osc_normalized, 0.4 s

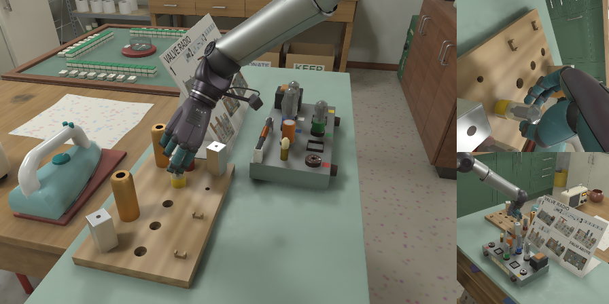R 736 -59 86, 51 -4 -86, -11 99 -11, 23, tips 15 28 124, 24 66 125, 7 66 125, -10 40 65, -21 39 59. Base. Camera 476 513 525, 21 -80 -56, -97 -24 -1

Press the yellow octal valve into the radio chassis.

[0.000, 0.000, 0.000, 0.000, 0.000, 0.000, 0.87, 0.008, 0.060, -0.026, -0.007, -0.042, -0.015, 0.000, -0.044, -0.022, 0.000, 0.000, -0.017, 0.004, -0.001, -0.015, 0.000, 0.000, 0.000]
